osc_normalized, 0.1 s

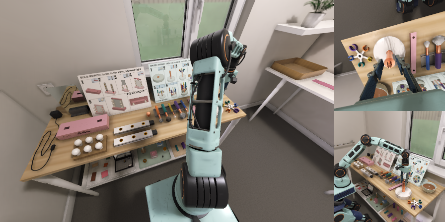R 452 -399 147, 1 0 -100, -2 100 0, 43. Base. Head -18 47. Camera -4 110 623, 65 -21 -73, -31 -95 0

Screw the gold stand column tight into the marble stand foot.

[-0.004, 0.000, 0.004, 0.000, 0.005, 0.335, 0.38, 0.000, 0.000, 0.000, 0.000, 0.000]
